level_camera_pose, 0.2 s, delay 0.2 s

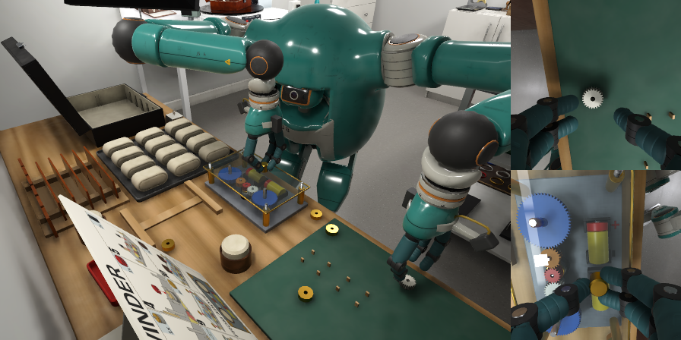R 16 415 622, 0 100 1, 75 -1 66, 6, tips 0 -12 144, 12 12 145, -12 9 143. L 250 435 355, 0 100 1, -83 0 -56, 34, tips 0 26 146, 12 -24 147, -12 -25 147. Base. Camera 1291, 0 57 82, 100 1 0
R504604405500600501575499566006t500500500i500500500m500500500 L562609339500600501417500444034t500500500i500500500m500500500 B500500500

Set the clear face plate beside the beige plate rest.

R504599406500600501575499566000t500526485i500481491m500485494 Lt500501500
